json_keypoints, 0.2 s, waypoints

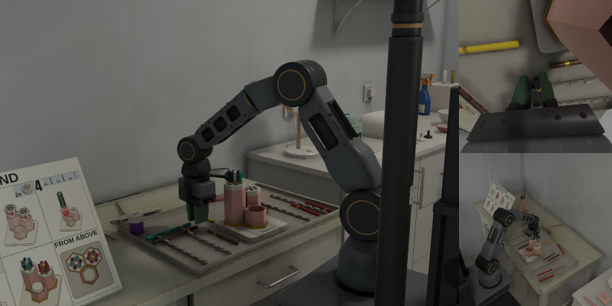R 512 82 45, 0 0 -100, -99 13 0, 20. Base. Camera -386 956 537, 65 -72 -25, -75 -66 -2
{"arm": {"points": [511.7, 81.5, 165.4, 531.4, 79.0, 45.4, 491.9, 84.3, 45.4]}, "base": [0.0, 0.0, 0.000]}

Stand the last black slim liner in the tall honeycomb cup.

{"arm": {"points": [512.0, 82.6, 159.3, 531.7, 80.1, 39.3, 492.2, 85.3, 39.3]}, "base": [-0.1, 0.0, 0.000]}
